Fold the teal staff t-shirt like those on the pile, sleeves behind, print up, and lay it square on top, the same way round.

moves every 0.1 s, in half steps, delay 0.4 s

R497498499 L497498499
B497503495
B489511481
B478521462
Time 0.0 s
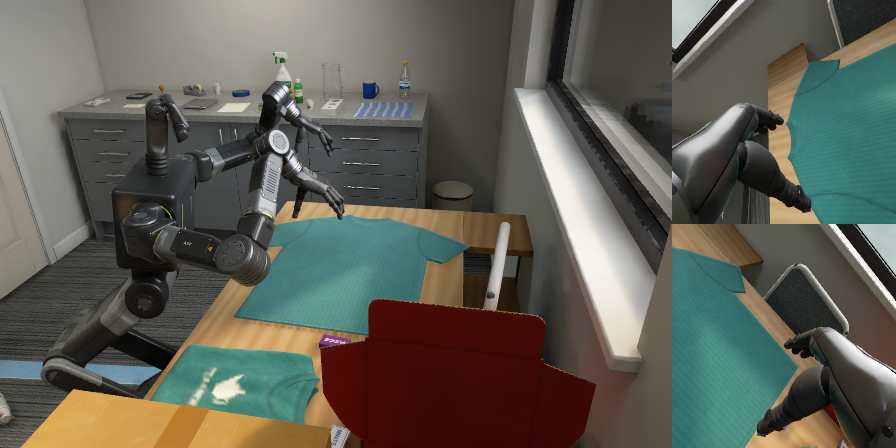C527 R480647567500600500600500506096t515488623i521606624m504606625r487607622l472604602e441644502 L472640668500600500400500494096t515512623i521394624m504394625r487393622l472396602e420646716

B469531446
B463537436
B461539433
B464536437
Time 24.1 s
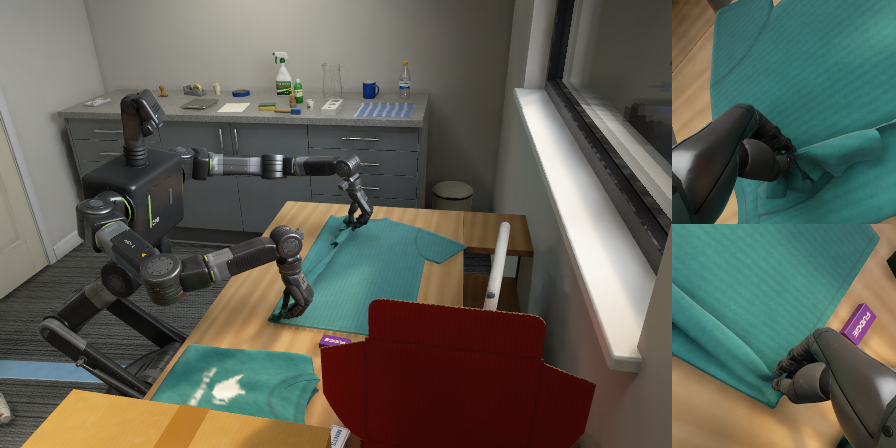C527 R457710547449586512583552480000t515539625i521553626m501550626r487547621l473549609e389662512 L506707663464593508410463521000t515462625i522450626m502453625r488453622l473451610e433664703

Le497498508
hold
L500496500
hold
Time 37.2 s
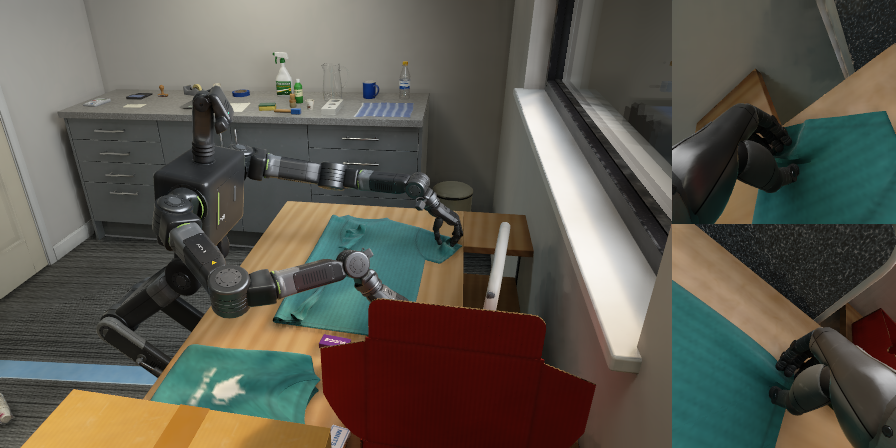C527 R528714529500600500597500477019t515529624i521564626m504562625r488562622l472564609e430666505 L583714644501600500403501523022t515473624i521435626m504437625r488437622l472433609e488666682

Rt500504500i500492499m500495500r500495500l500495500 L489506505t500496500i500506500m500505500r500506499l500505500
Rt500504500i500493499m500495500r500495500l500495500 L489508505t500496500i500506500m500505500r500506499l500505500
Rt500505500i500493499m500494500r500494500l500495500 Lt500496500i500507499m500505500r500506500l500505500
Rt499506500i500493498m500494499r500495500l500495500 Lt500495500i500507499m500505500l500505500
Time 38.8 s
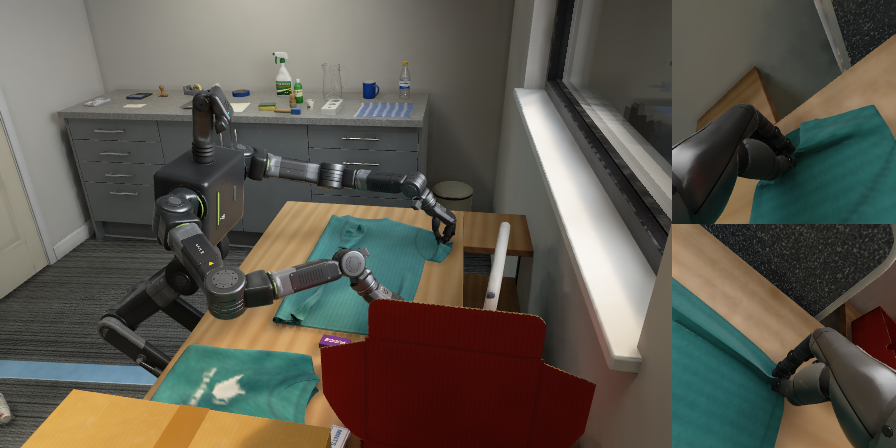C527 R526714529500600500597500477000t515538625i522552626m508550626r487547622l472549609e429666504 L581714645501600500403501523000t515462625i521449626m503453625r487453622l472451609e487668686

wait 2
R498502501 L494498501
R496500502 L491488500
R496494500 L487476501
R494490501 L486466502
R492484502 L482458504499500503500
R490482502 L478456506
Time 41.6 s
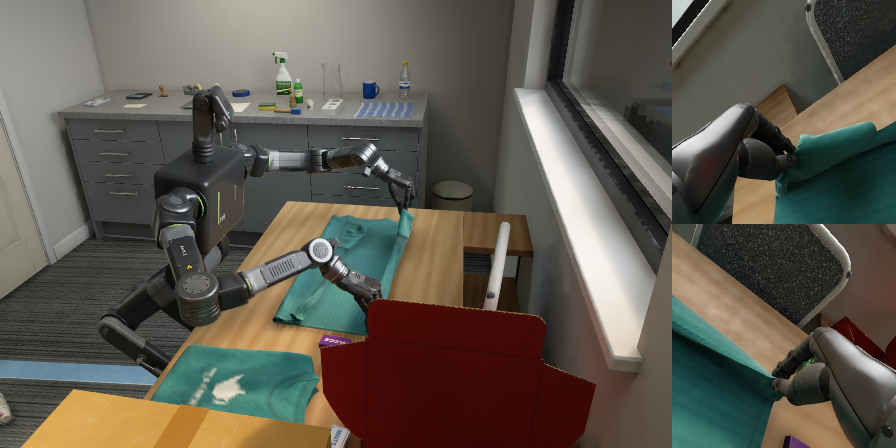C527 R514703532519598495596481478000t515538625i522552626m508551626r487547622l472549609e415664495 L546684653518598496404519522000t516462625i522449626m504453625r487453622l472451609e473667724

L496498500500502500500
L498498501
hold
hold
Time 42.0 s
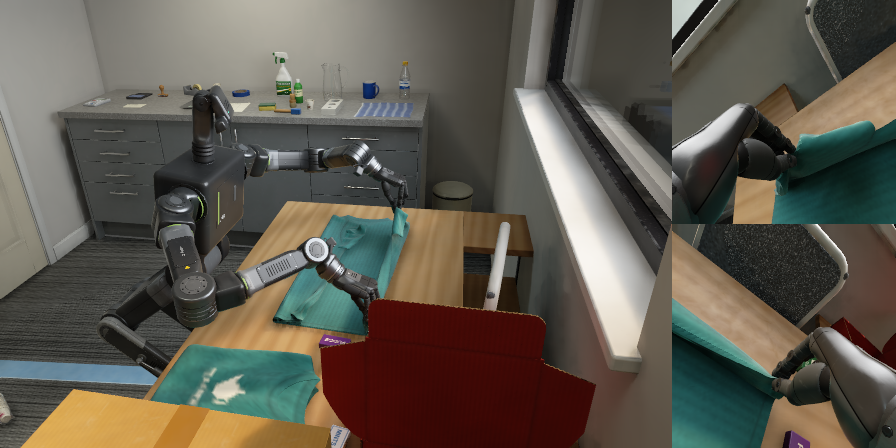C527 R512703532520598495595480478000t515538625i522552626m508551626r487547622l472549609e414664495 L543684654520598495405520522000t516462625i522449626m504453625r487453622l472451609e471667726

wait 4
R495498503501500497500 L490498502
R492498502500500496500 L480500505
R487500501499500494500 L470502507
R486498502498500492500 L465502510
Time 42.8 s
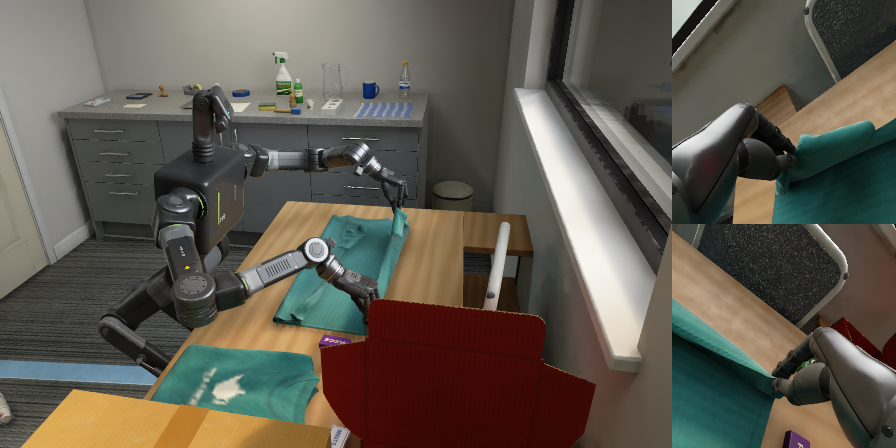C527 R512703532520598495595480478000t515538625i522552626m508551626r487547622l472549609e414664495 L543684654519598495405520523000t516462625i522449626m504453625r487453622l472451609e470667726

R484500503498500490500 L461504511
R484500503498500490500 L457508511499500498500e479494525
R482502504498500490500 L454512510
R482502504498500490500 L452514511
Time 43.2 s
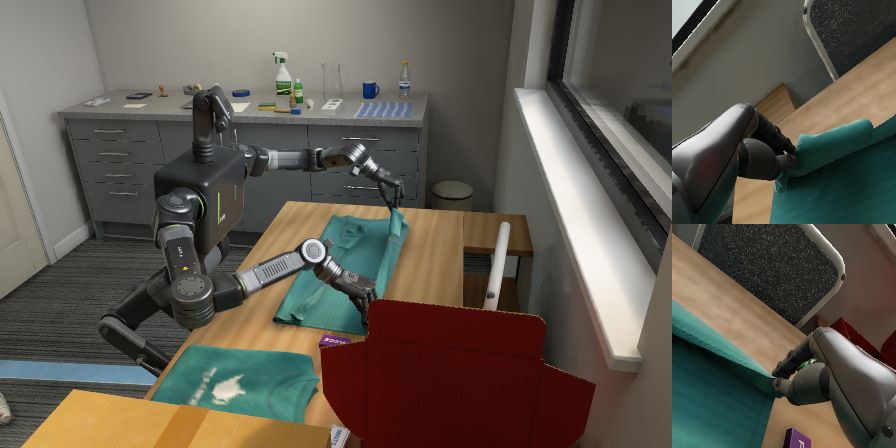C527 R511703532523597495595476478000t515538625i522552626m508551626r487547622l472549609e412665494 L539684655520598495405520523000t516462625i522449626m504453625r487453622l472451609e468667729

R482502504498500492500 L452516511
R482504504498500492500 L451518514
R483502506499500494500 L452520511
R482504504499500494500 L452522511501500502500
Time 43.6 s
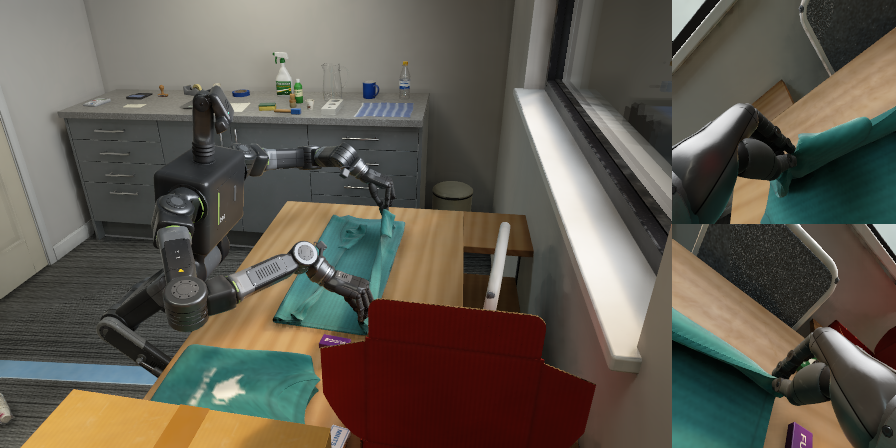C527 R508703533530595493593470478000t515538625i522551626m508551626r487547622l472549609e408666493 L530686657521598495405521522000t516462625i522449626m504453625r487453622l472451609e464666734

R484504503 L456526509
R484508503498500496500 L459530510502500504500
R486510504 L462534509501500506500
R486510502499500498500 L465534510502500508500
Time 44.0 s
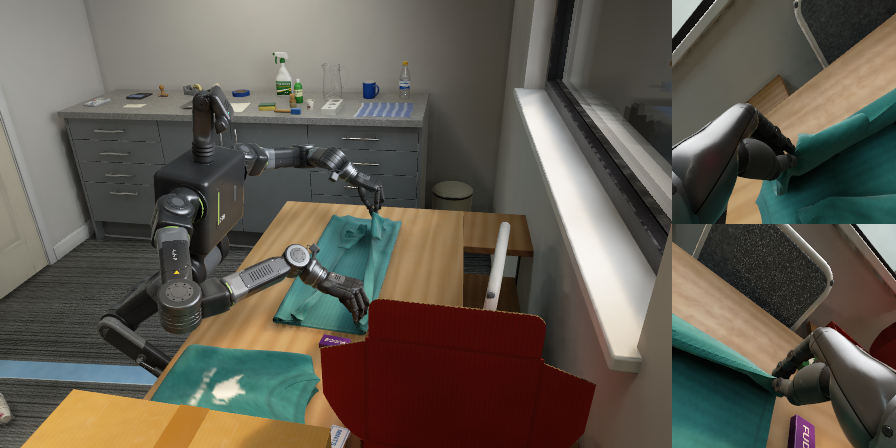C527 R505704534534594492591465479000t515538625i522551626m508551626r487547622l472549609e405667492 L522691659520598495405521522000t516462625i522449626m504453625r487453622l472451609e458666739

R487510501 L467534509502500508500
R487510501499500498500 L470534507503500507500
R490510502e492516502 L474532505503500507500
R493508503e490532507 L478530504502500508500
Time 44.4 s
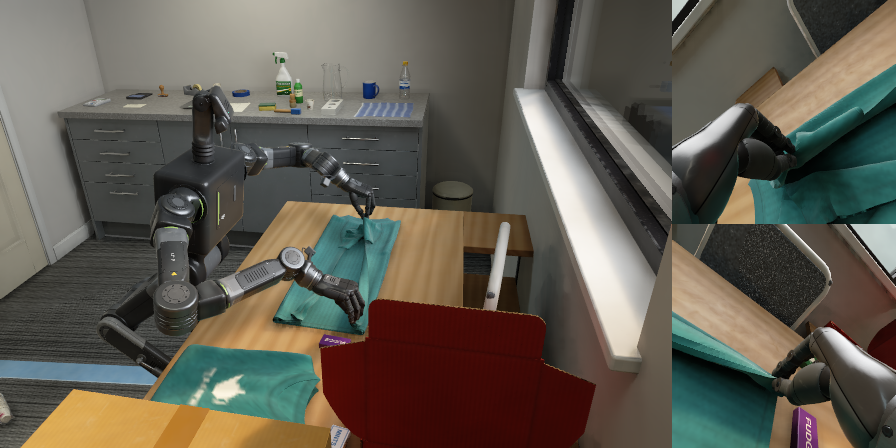C527 R503706534535593492591464479000t515538625i522551626m508551626r487547622l472549609e403667492 L514697661517598496404518522000t516462625i522449626m504453625r487453622l472451609e454666742

R494504507e485562516 L482526504501500506500
R495504503e480578524 L484520503500500504500
R495504498e481564520 L490512502
hold
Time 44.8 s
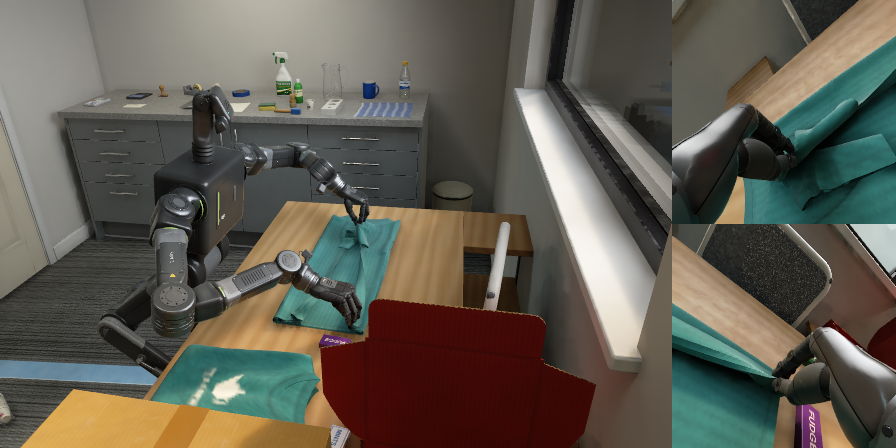C527 R501709535536593492590463479000t515538625i522551626m508551626r487547622l472549609e401670492 L509704662512599497403513523000t516462625i522449626m504453625r487453622l472451609e452667744

L498498501
hold
hold
hold
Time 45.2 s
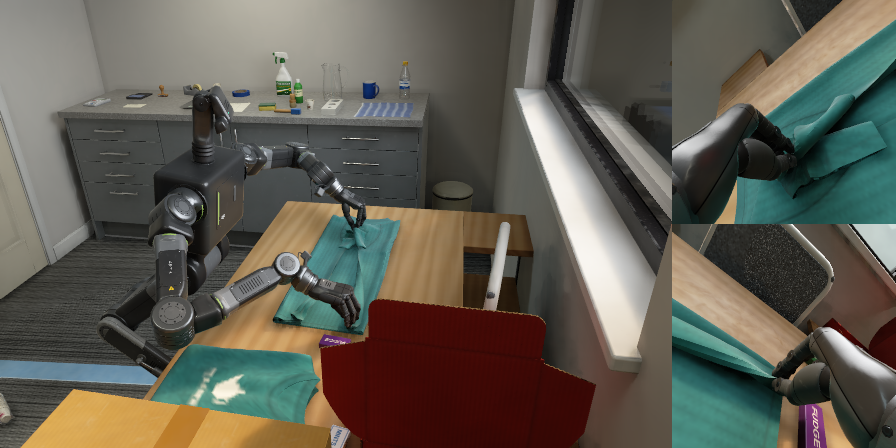C527 R501709535536593492590463479000t515538625i522551626m508551626r487547622l472549609e398681495 L507707663510599497403511523000t516462625i522449626m504453625r487453622l472451609e451667744

R500498500501502502500 L502498499
R504500500502502504500 L505500497
R510502498503500507500 L510502498501500502500
R514502498502500508500 L512504497
R514500498502500510500 L514504496501500502500
R514502498502500510500 L514504496
R513500499502500510500 L510502498
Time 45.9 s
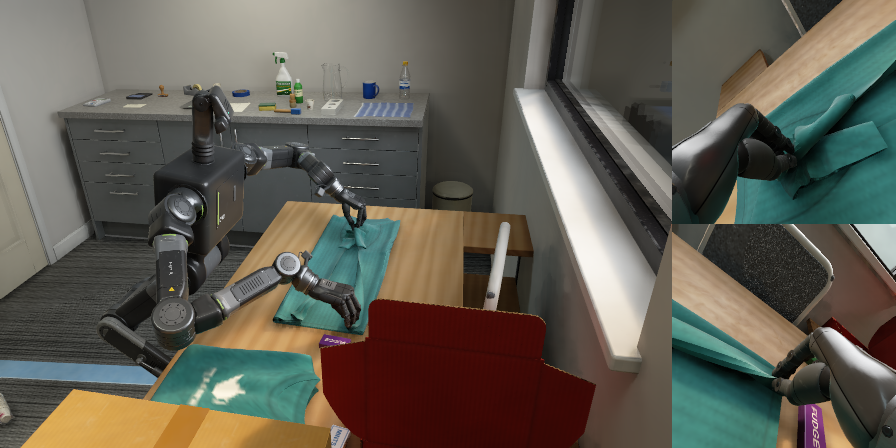C527 R501710535535593492591464478000t515538625i522551626m508551626r487547622l472549609e400681496 L508707663510599497403511523000t516462625i522449626m504453625r487453622l472451609e451668744

R508500498 L508502498501500502500
R504498500502500504500
R500500500501500502500
R500498500
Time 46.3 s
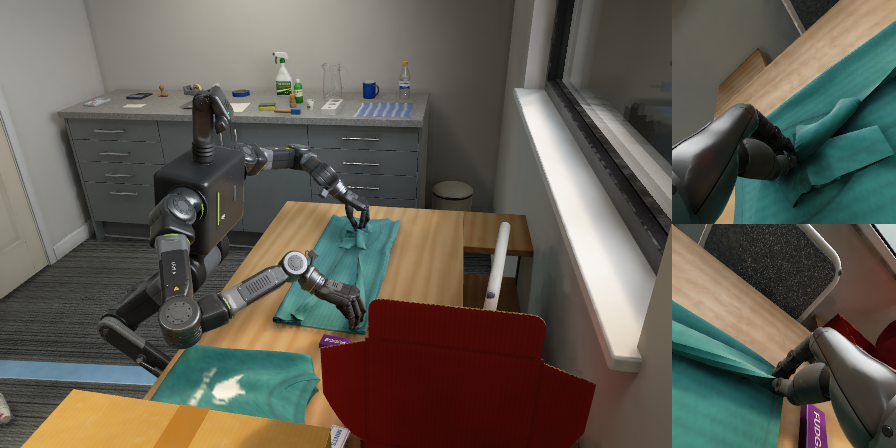C527 R504710534529596494593471478000t515538625i522551626m508551626r487547622l472549609e404681497 L511708662509600498403509523000t516462625i522449626m504453625r487453622l472451609e453669742

hold
hold
R496500502502500508500t505536480i497478489m497489493r500502500l500502500 L496498500501500502500t504462479i497522489m501508494r500497500l500497500
R494500501503500516500t502516493i499495497m496501498r500508500l498510501 L492498502502500504500t501483492i499503498m500494499r499489501l498489501
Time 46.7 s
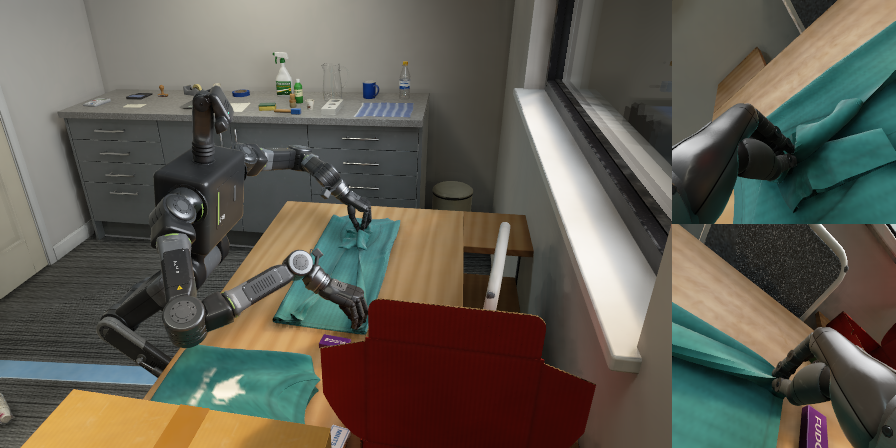C527 R505711534526596494594474477000t515538625i522551626m508551626r487547622l472549609e405681497 L512708662508600498403508523000t516462625i522449626m504453625r487453622l472451609e453669742

R492500502506500522500t500490500i500515500m496517500r498526502l499521501 L490496502503500505500t499509499i499485500m500482501r499480501l499477501
R490500502506500522500t499480500i499520500m496522500r499525500l500522500 L490498502501500506500t499519499i499479499m499480500r500479500l500480500
R487500501505500520500t500476500i499520499m497520499r501518499 L490498502501502506500t499524500i499479498m500483499r501486499l501487499
R486498502504500518500t500486500i499513499m499510499l501509499 L490498502501500506500t500515500i500488499m500487499r501491499l501492499
